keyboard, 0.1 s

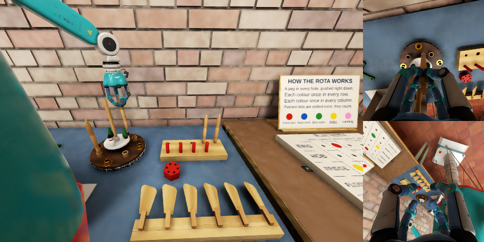R 368 -88 -150, -20 91 36, -96 -11 -26, 40, tips 0 -26 123, 27 0 123, 0 27 123, -27 0 123. L -262 177 498, 0 100 0, 78 0 62, 10, tips 0 10 123, 10 0 123, 0 -13 123, -13 0 123. Base. Head 46 28. Camera 1168, 0 47 88, 100 0 0

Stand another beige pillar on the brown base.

L> a20 f6 s5 x10
